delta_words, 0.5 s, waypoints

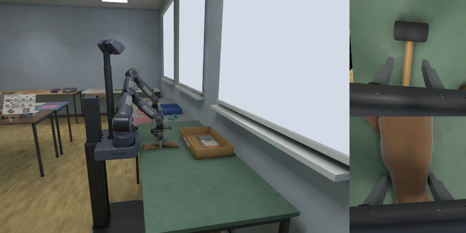R -123 666 1639, 0 100 0, 20 0 -98, 72. L -187 566 1970, 0 100 0, 95 0 30, 51. Base. Camera 688, 0 25 97, 100 0 0

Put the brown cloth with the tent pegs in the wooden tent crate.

R down 5 tipaway 0 close 4 L right 0 B500500500
